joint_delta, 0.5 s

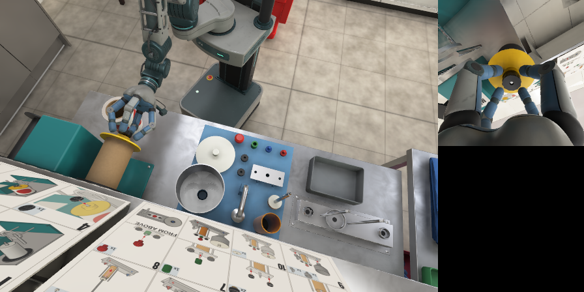R joints 20 -41 29 138 8 -77 -6, 705 110 235, 94 33 0, -8 22 97, 52, tips 0 -35 157, 35 0 157, 0 36 157, -36 0 157. Torso joints 542. Base. Camera 783 501 850, -31 -20 -93, -58 82 2

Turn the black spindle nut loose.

R542528516481188517827500t500500500i500500500m500500500r500500500 B500500500
